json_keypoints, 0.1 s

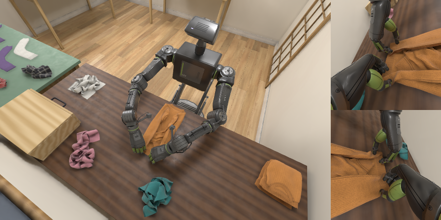R 667 -53 18, 1 0 -100, 61 79 0, 27, tips 15 25 124, 21 68 126, 4 68 125, -13 69 122, -28 71 109. L 668 61 17, 1 0 -100, -60 80 0, 27, tips 15 -26 124, 21 -68 126, 4 -68 126, -12 -69 122, -28 -71 110. Base. Camera 899 189 886, -51 -23 -83, -48 88 5
{"right": {"points": [666.1, -52.9, 138.1, 652.3, -72.0, 18.1, 681.4, -34.7, 18.1], "thumb": [15.2, 25.4, 123.8], "index": [20.9, 67.7, 125.6], "middle": [3.8, 67.7, 125.3], "ring": [-12.6, 68.7, 121.7], "little": [-27.9, 71.2, 109.3]}, "left": {"points": [666.8, 60.8, 136.7, 653.7, 79.8, 16.6, 682.0, 42.2, 16.8], "thumb": [14.6, -26.0, 124.3], "index": [20.8, -68.0, 125.6], "middle": [4.1, -68.2, 125.7], "ring": [-12.3, -69.0, 121.9], "little": [-27.8, -71.4, 109.6]}, "base": [0.0, 0.0, 0.000]}

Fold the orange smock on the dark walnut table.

{"right": {"points": [666.3, -53.0, 134.0, 651.7, -72.8, 14.1, 681.3, -34.8, 14.0], "thumb": [14.4, 25.5, 123.9], "index": [20.9, 68.1, 125.7], "middle": [3.8, 68.8, 125.3], "ring": [-12.7, 69.2, 121.7], "little": [-27.8, 71.0, 109.3]}, "left": {"points": [667.1, 61.3, 132.5, 653.7, 80.5, 12.4, 682.2, 42.6, 12.5], "thumb": [14.7, -25.7, 124.4], "index": [20.8, -68.3, 125.6], "middle": [4.1, -68.2, 125.8], "ring": [-12.3, -68.9, 121.9], "little": [-27.8, -71.2, 109.6]}, "base": [-0.2, -0.1, 0.000]}
